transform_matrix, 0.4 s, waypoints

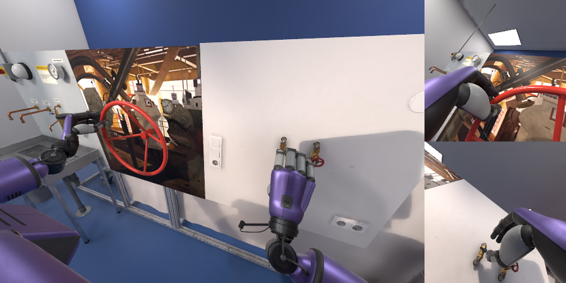R 759 -33 1166, 100 0 0, 0 0 100, 43, tips 26 47 217, 37 116 219, 7 116 219, -22 117 213, -48 121 191. L 714 955 1242, 99 -11 -9, -15 -84 -52, 8, tips 23 -66 216, 37 -100 219, 7 -101 218, -21 -99 213, -48 -101 191. Camera 134 36 1557, 82 33 -47, 37 -93 0
right matrix: 0.001 0.002 1.000 0.759 1.000 0.003 -0.001 -0.033 -0.003 1.000 -0.002 1.166; gripper: 0.043; thumb: 0.026 0.047 0.217; index: 0.037 0.116 0.219; middle: 0.007 0.116 0.219; ring: -0.022 0.117 0.213; little: -0.048 0.121 0.191
left matrix: 0.017 -0.145 0.989 0.714 -0.526 -0.843 -0.115 0.955 0.850 -0.518 -0.091 1.242; gripper: 0.008; thumb: 0.023 -0.066 0.216; index: 0.037 -0.100 0.219; middle: 0.007 -0.101 0.218; ring: -0.021 -0.099 0.213; little: -0.048 -0.101 0.191

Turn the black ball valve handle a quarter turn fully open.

right matrix: 0.000 0.000 1.000 0.756 1.000 0.002 0.000 -0.035 -0.002 1.000 0.000 1.168; gripper: 0.042; index: 0.037 0.115 0.219; middle: 0.007 0.115 0.219
left matrix: 0.001 -0.134 0.991 0.707 -0.540 -0.834 -0.112 0.954 0.841 -0.535 -0.074 1.258; gripper: 0.000; thumb: 0.030 -0.096 0.205; index: 0.036 -0.082 0.212; middle: 0.007 -0.093 0.215; ring: -0.021 -0.097 0.212; little: -0.048 -0.100 0.191
